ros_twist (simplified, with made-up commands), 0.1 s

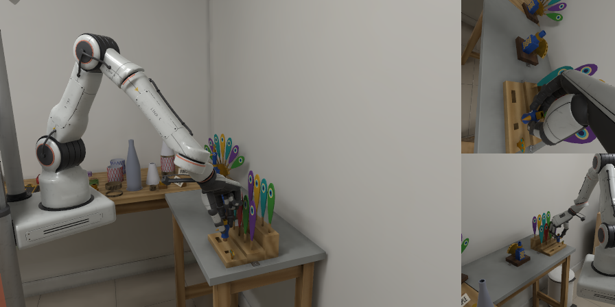R 422 -404 112, 12 -23 -97, 87 49 0, 21, tips 21 45 176, 34 88 178, 9 87 178, -14 60 79, -31 60 72. Base. Camera -216 -1137 578, 66 72 -23, 74 -67 0

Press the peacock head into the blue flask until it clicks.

twist: {linear: {x: 0.073, y: 0.165, z: 0.080}, angular: {x: 0.00, y: 0.00, z: -0.03}}
gripper: {position: 0.006}
thumb: {thumb_x: 0.008, thumb_y: 0.025, thumb_z: -0.010}
index: {index_x: 0.000, index_y: -0.014, index_z: -0.007}
middle: {middle_x: 0.000, middle_y: 0.000, middle_z: 0.000}
ring: {ring_x: 0.000, ring_y: 0.000, ring_z: 0.000}
little: {little_x: 0.000, little_y: 0.000, little_z: 0.000}
cmd_vel: {linear: {x: 0.000, y: 0.000}, angular: {z: 0.00}}
